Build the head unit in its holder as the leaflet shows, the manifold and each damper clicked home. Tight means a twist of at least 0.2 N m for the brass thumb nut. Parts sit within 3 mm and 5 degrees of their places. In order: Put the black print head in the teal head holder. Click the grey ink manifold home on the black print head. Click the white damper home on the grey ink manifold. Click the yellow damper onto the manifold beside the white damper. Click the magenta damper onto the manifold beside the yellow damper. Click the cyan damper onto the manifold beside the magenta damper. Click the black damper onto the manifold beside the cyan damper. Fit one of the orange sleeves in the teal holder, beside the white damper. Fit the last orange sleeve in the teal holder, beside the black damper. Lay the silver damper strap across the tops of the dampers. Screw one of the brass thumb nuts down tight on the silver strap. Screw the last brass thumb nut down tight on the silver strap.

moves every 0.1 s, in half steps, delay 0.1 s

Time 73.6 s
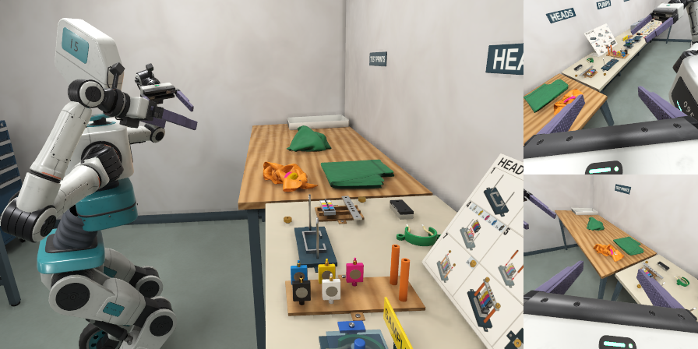C517 R441540505558542570577498437128e370574430 L418543597557547433422505437128e369575681

hold
R500496500 L500496500
R500484500e500484500 L500484500e500484500
R500468500e500468500 L500468500e500468500
R500456500e502456499 L500454500e502456499
R500450500e506452499 L500450500e504452498
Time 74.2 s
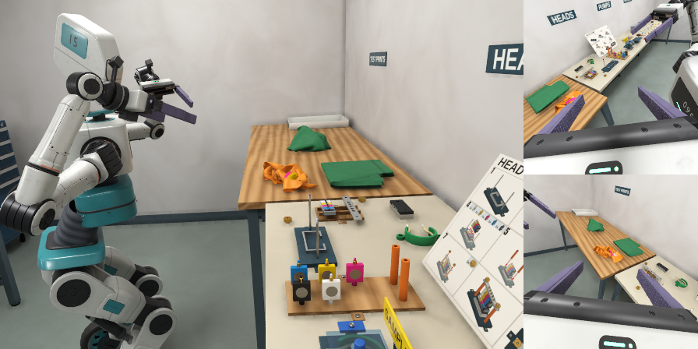C517 R441535505558542570577497437128e371570430 L418537597557547433422505437128e369571681

R500452500e504454500 L500454500e502454499
R500458500e500458500 L500458500e498458501
R500458500e498458501 L500458500e498458501
R500456500e498456501 L500458500e498458501
R500458500e498458501 L500458500e500458500
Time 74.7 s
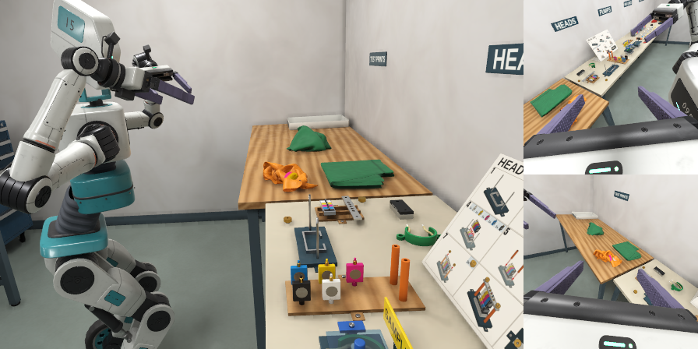C517 R441522505558542570577497437128e372557430 L418524597557547433422505437128e369558681

R500464500e494464501 L500464500e498464501
R500478500e492474502 L500478500e496474500
R500492500 L500492500
hold
hold
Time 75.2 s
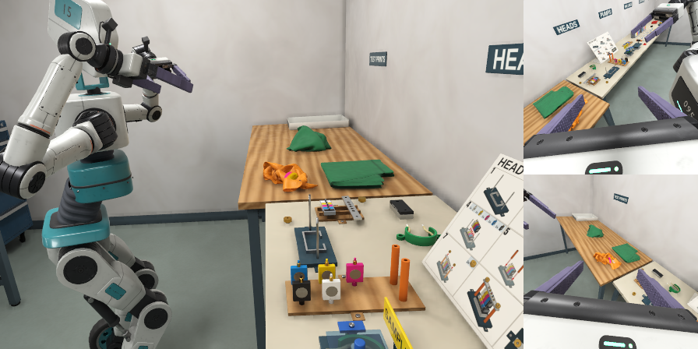C517 R441515505558542570577498437128e370549430 L418518597557547433422505437128e369550681

hold
hold
B500500499
B500500495
B500500487
B500500478
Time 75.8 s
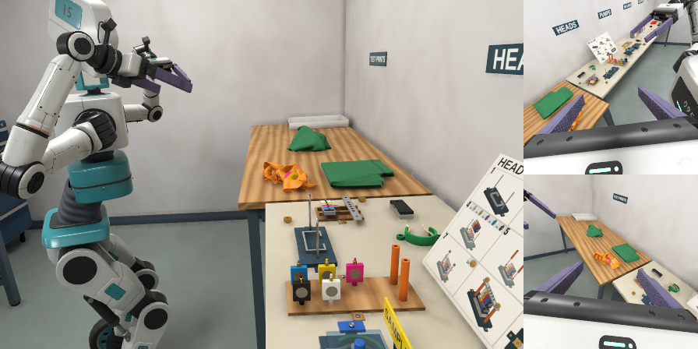C517 R440515504559542569577498436128e370549430 L419518596556547432422504438128e370550681

R499500498 B500500470
B500500463
B500500456
L502500499 B500500449
B500500442
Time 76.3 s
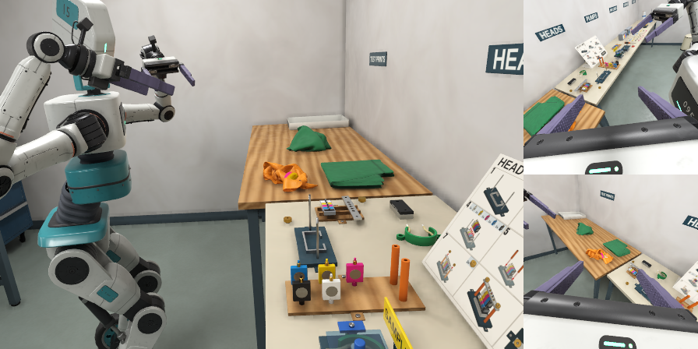C517 R430515489569542558565498424128e348549427 L424518583545547424413505452128e390550675

B500500437
R499500498 B500500432
B500500428
B500500425
B500500423
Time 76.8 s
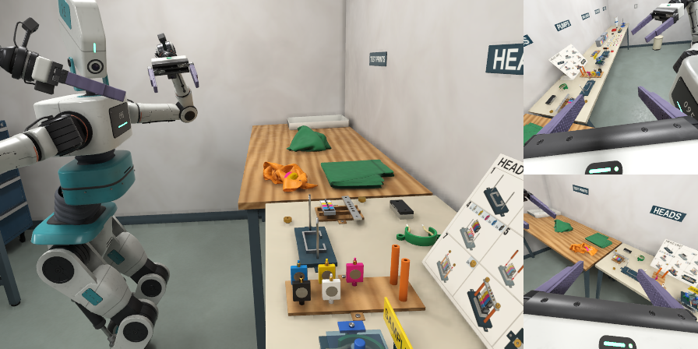C517 R412515470581542540545498411128e321550429 L429518563525547415404504474128e414550662

B500500421
B500500420
B500500420
B500500421
B500500423
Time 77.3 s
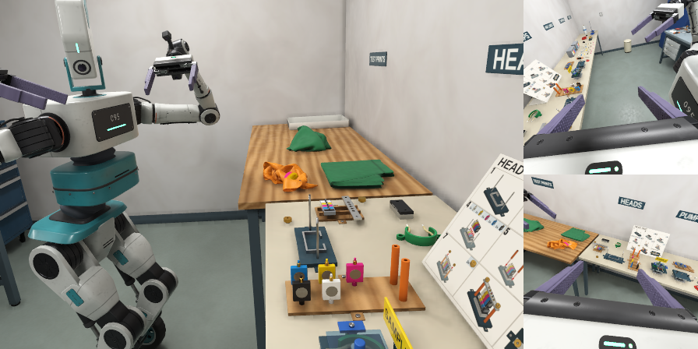C517 R383515453590542513516498401128e284550442 L427518537498547412400504505128e443550636

B500500426
B500500429
B500500433
B500500439
B500500444
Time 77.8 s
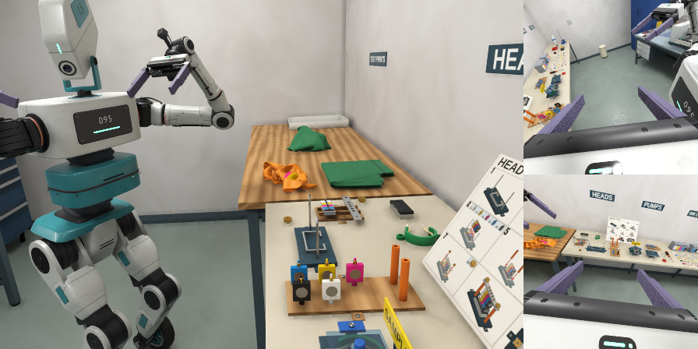C517 R353515447590542488488498401128e254550463 L419518514474547416405504532128e462550604

B500500450
B500500457
B500500464
R503500501 B500500472
B500500480
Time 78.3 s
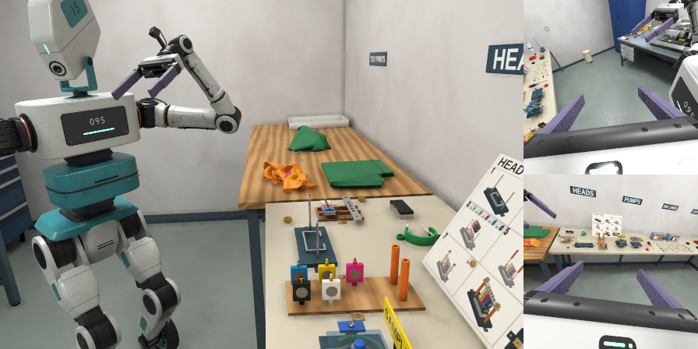C517 R334515447587542473471498404128e239550481 L410518502460547421412504548128e469550582

L501500502 B500500488
hold
B506500500
B516500500
B527500500
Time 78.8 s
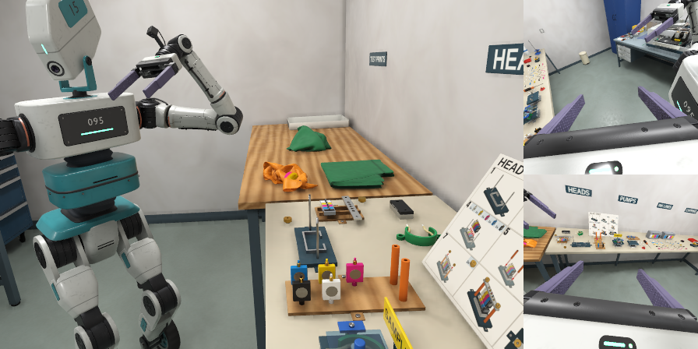C517 R332515446586542470468497405128e237549485 L410517500458547422414505550128e470550576

B537500500
R504500498 L502500499 B545500500
B552500500
B557500501
B562500501
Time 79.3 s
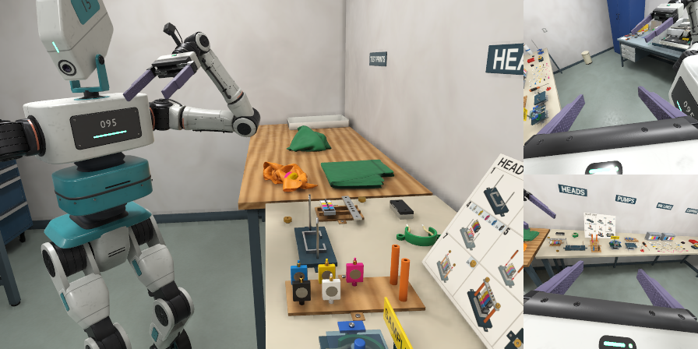C517 R350515429586542470468497405128e252549470 L428518483458547422414505550128e486550561

B564500500
B565500500
B564500500
B561500500
B557500500
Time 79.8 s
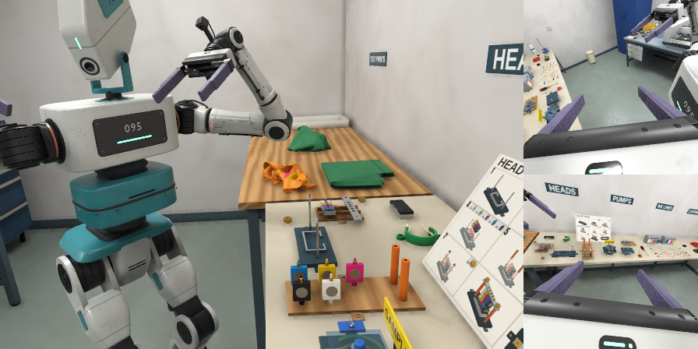C517 R379515402586542471469498405128e283549441 L457518456458547422414504550128e517550532

B551500501
B544500501
B536500500
B526500500
B516500500
